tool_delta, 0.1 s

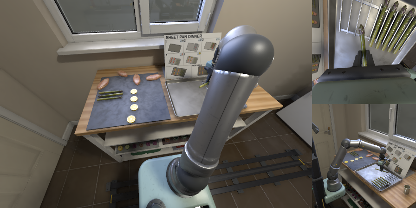R 341 430 535, 0 100 0, 51 0 -86, 13. Base. Head -8 51. Camera 518, 0 77 63, 100 0 0

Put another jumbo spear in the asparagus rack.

R535513508500500518496 E500500
